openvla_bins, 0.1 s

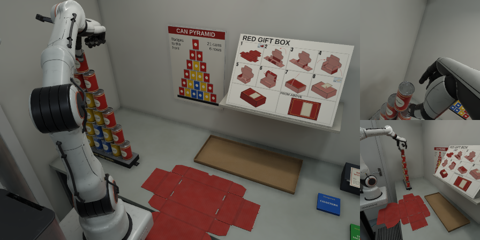R -396 -291 1181, -19 57 80, 22 -76 60, 45, tips 21 21 177, 21 111 178, 9 62 105, -14 58 90, -31 56 84. Base. Camera 1011, -6 -81 -58

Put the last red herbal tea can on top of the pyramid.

145 123 113 128 128 128 107 128 124 128 128 132 128 128 128 128 128 128 129 128 127 128 128 128 128
